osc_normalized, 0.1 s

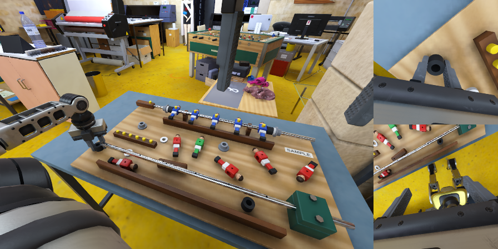R 277 37 417, 0 0 -100, 0 -100 0, 110. L 261 579 29, 0 0 -100, 79 -62 0, 31. Base. Head 33 39. Camera 112 46 483, 65 42 -63, 54 -84 0

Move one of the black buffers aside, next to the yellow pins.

[0.000, 0.000, 0.000, 0.000, 0.000, 0.000, -1.00, 0.024, 0.008, 0.057, 0.000, 0.000, 0.000, 1.00, 0.000, 0.000, 0.000, 0.000, 0.000]
